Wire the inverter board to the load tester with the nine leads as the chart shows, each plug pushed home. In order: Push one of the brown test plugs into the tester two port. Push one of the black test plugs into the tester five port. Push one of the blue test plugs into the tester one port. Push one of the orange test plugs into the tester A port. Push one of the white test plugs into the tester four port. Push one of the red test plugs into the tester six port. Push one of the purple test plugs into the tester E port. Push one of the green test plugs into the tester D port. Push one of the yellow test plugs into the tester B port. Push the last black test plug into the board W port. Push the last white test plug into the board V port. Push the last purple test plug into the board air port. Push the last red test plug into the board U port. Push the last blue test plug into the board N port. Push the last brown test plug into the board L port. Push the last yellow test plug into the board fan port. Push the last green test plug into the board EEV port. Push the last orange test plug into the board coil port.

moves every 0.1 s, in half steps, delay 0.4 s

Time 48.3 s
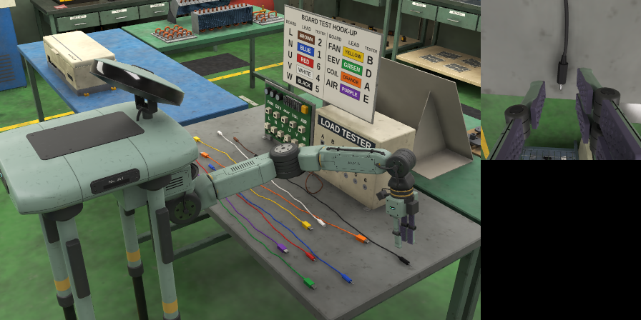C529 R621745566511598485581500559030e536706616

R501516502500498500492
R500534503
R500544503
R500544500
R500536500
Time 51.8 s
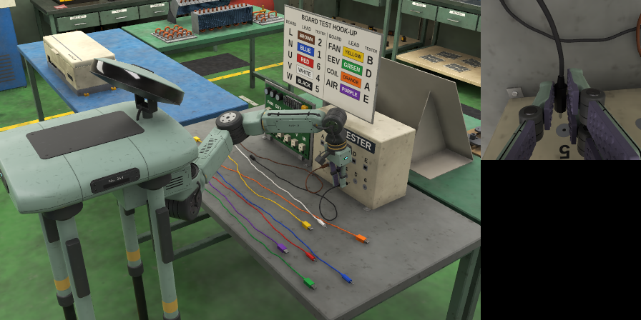C529 R586741643517598508455500589012e492698664

hold
R508500504500498500500
R515500506
R516502507
R513502507
R512500508500500497500
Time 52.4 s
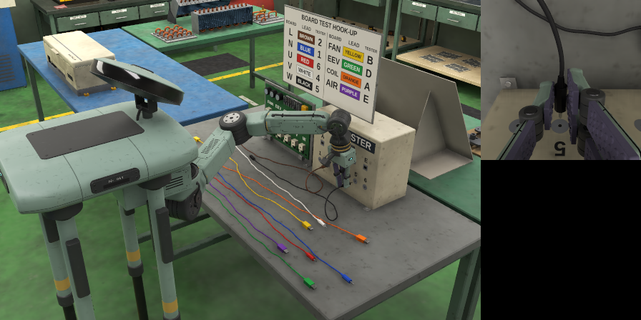C529 R589742644516598511445500583012e494698663

R515500509
R520500512502500496500
R520500512
R516500510
hold
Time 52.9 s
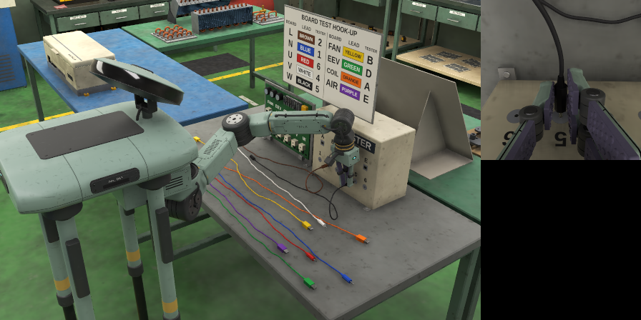C529 R592742646516598511444500583012e497699662

R504500502
R499500498502500499500
R499500498500500500500
hold
R499500498
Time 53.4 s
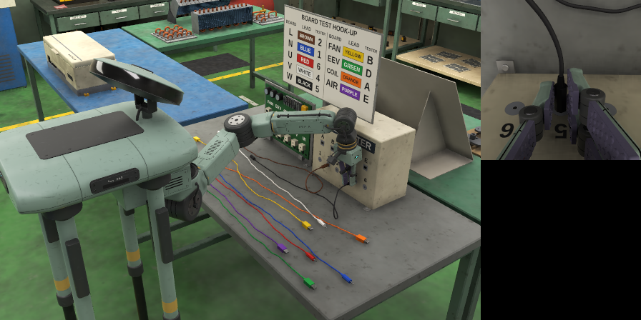C529 R595742648516598511444500583012e498699661

hold
R499500498500500500510
hold
R500500500
hold
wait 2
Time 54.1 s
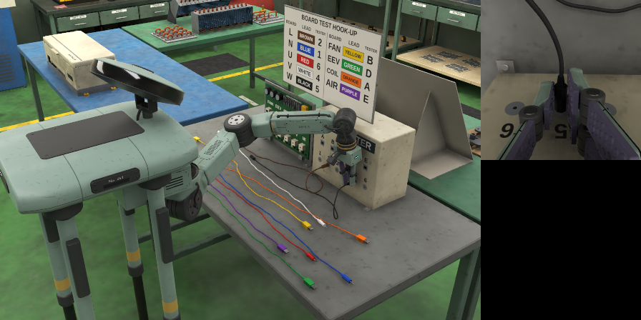C529 R594742647517598511444500583012e498699661

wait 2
R488490492500500500508
R474480480500502500500e479484506
R458468460500510500500e473478508
R448466439500522500500e472480510
R453474415500534500500e479486506
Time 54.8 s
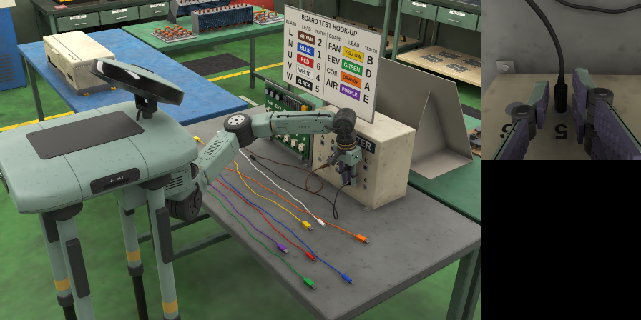C529 R594742647517598511444500583022e498699661

R460488396498542501500e497496500
R470500383500548503500e515502493
R478508379500550503500e528508488
R483512380498550501500e535508483
R483512380498548501500
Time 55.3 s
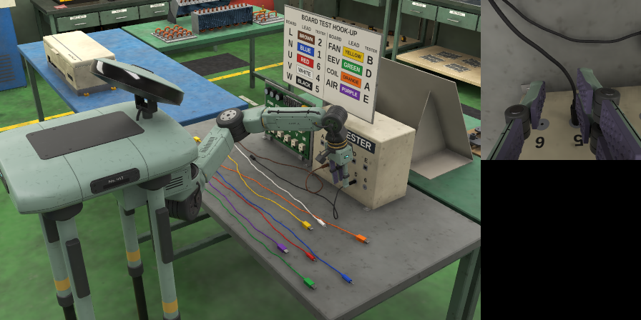C529 R584735635519598509456500590030e492695663

R483510383498548501500
R485510382498548501500
R486512380498548501500e554504459
R489512383500548500500
R489510383500548500500
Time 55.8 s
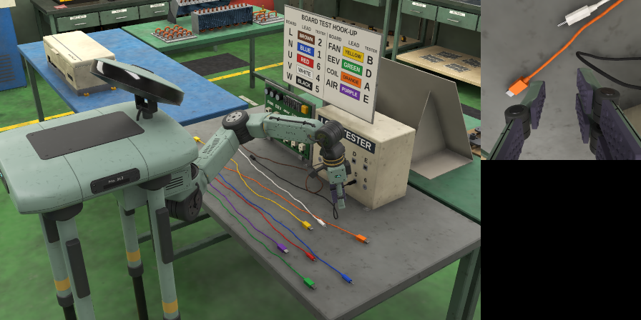C529 R579737604520598501498499600030e499696660

R489510381498548501500
R491512387498548501500e555510443
R493516395497548500500e549510443
R495520414499548498500
R499524434500546500500
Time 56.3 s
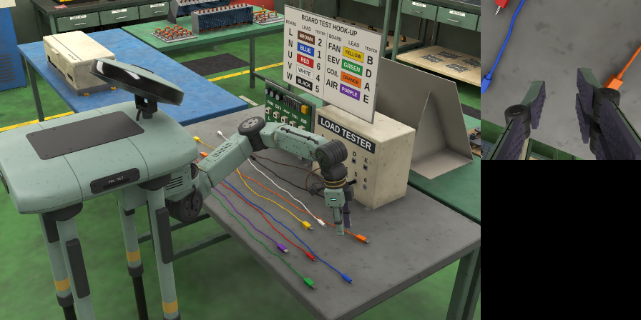C529 R576739573518598493541499591030e513698649

R502528465500538500500
R503528485499530498500
R503518498499516498500
R500506500500506500500
hold
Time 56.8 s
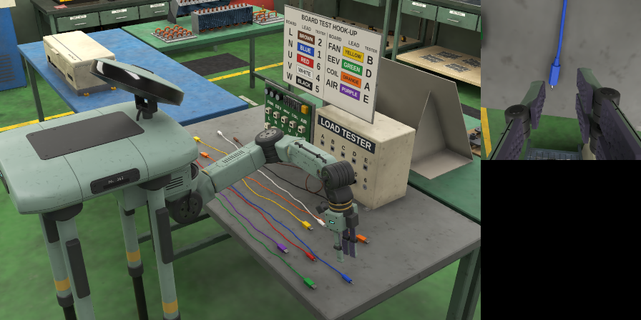C529 R575744548512598486576500565030e526702635

hold
R501516502498498501492
R500532503
R498542501e498516510
R498542501
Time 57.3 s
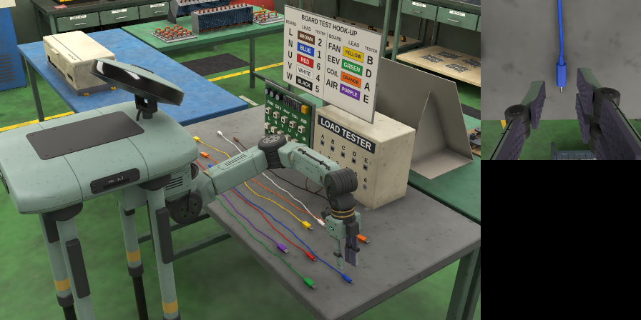C529 R575748546511598484584500554030e527706634

R500534500
R500526500500500500478
R500514500
R500506500
hold
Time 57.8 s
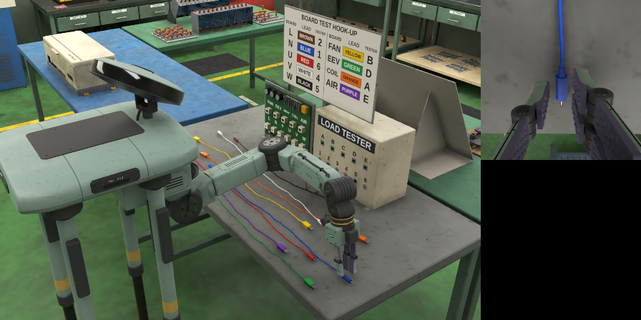C529 R575755547510598484584500555022e527709636

R500500500
hold
hold
R500482500
R499460506
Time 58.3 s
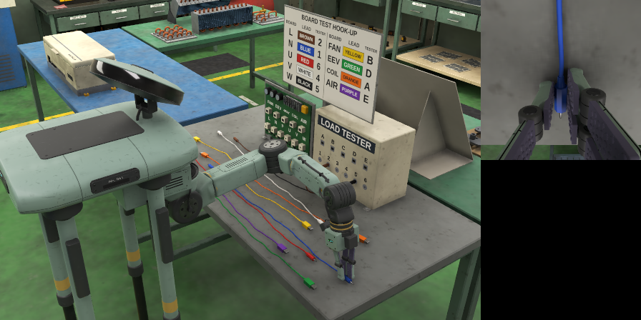C529 R575759547510598484584500555012e527711636

R496438524500492500500e484462512
R489430547500482500500
R483442581500474500500
R478462607500470500500
R477480621500466500500e423494582
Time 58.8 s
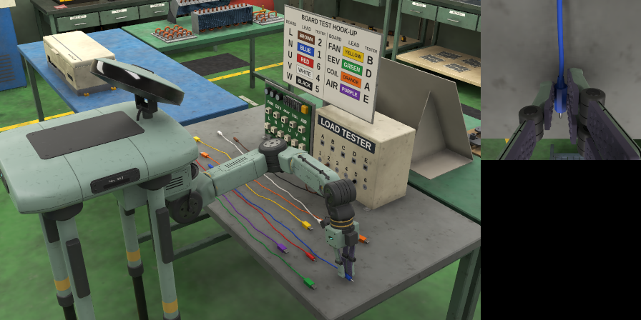C529 R575755547510598484584500555012e527709636

R477490621501464502500e419492575
R476492624501464502500e415498570
R476492624501464502500e413502564
R475492622501464502500e414504556
R476492624501464502500e410506551
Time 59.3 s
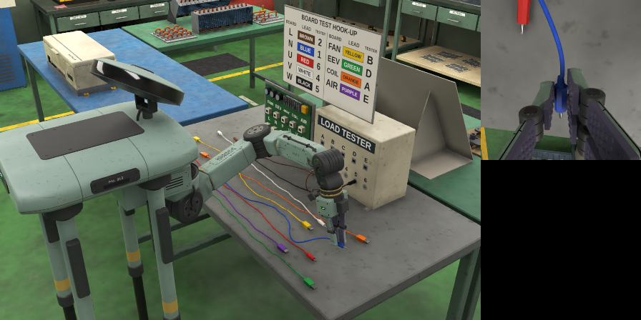C529 R570742569515598486569500573012e513703651

R476492624501464502500e411504543
R479492624501464502500e415502535
R479492624500464500500e420504528
R479492622500464500500e423504523
R479492622501464502500e430502518
